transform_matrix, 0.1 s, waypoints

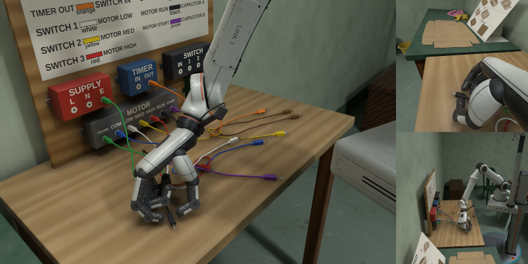R 313 472 5, -47 8 -88, 16 99 0, 10, tips 24 44 154, 25 89 157, 9 62 105, -14 57 94, -30 55 85. Base. Camera -189 637 497, 79 -37 -48, -44 -90 -4
matrix: -0.867 0.157 -0.473 0.313 0.137 0.988 0.077 0.472 0.480 0.002 -0.877 0.005; gripper: 0.010; thumb: 0.024 0.044 0.154; index: 0.025 0.089 0.157; middle: 0.009 0.062 0.105; ring: -0.014 0.057 0.094; little: -0.030 0.055 0.085
base: 0.000 0.000 0.000

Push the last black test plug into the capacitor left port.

matrix: -0.867 0.159 -0.472 0.313 0.138 0.987 0.080 0.472 0.479 0.004 -0.878 -0.002; gripper: 0.011; middle: 0.008 0.062 0.104; ring: -0.014 0.057 0.093; little: -0.030 0.056 0.084
base: 0.000 0.000 0.001
